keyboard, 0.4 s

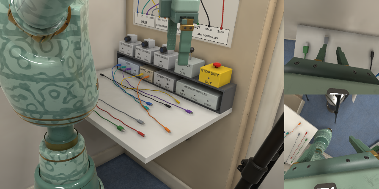R 85 160 574, 0 100 0, 10 0 -99, 110. L -390 542 1420, -29 87 39, 79 0 61, 33. Base. Camera 611, 2 43 90, 100 -4 0

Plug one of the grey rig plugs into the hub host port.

L> a25 f34 w1 i1 q6
